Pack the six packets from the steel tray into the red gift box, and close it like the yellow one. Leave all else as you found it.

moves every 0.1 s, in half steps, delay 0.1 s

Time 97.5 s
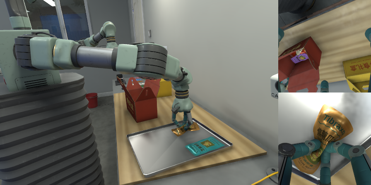C518 R543604407503600494458507591005t500484645i506505643m494505643e503518357 L452536513502600492468508594142t500582647i571459647m429459647e390502545

R496476500500498500500t500504498m501497499
R494450500500496500500t500504499m501498499
R490424501500490500500i498497499m501498499
R484396503500486500500
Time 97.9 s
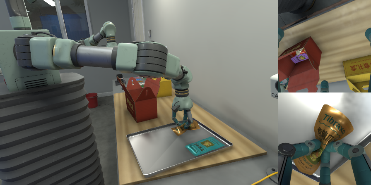C518 R543601407503600494457507590006t500484645i507505644m494505643e503516356 L452536513502600492468508594142t500582647i571459647m429459647e390502545

R482376503500482500500
R480372503500480502500
R480378501500480502500
R482402501500484502500
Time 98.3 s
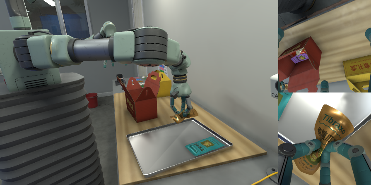C518 R541584407504600495450507586006t500484646i507505644m493505644e503507352 L452536513502600492468508594142t500582647i571459647m429459647e390502545

R486428501500488502500
R492456500
R494478500500496500500
hold
